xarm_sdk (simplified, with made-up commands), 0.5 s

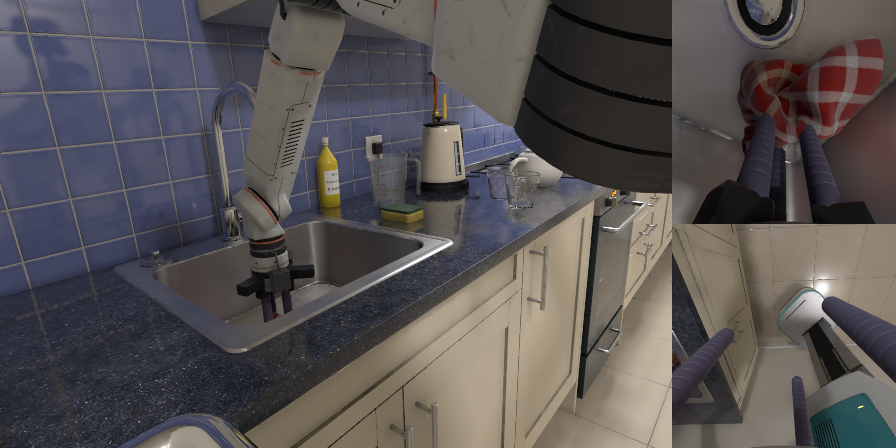R 410 -92 1149, 0 0 -100, 0 -100 0, 116. L 567 538 805, 0 0 -100, 1 -100 0, 29. Camera -129 387 1197, 96 3 -27, 1 -100 -8
right.set_servo_cartesian([409.9, -91.7, 1148.9, 179.9, 0.2, 0.0])
right.set_gripper_position(850)
left.set_servo_cartesian([567.5, 537.7, 805.0, 180.0, 0.1, 0.4])
left.set_gripper_position(210)

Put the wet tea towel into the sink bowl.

right.set_servo_cartesian([409.7, -91.7, 1149.0, 180.0, 0.2, 0.0])
left.set_servo_cartesian([567.8, 537.7, 815.3, 179.9, 0.2, 0.5])
left.set_gripper_position(598)
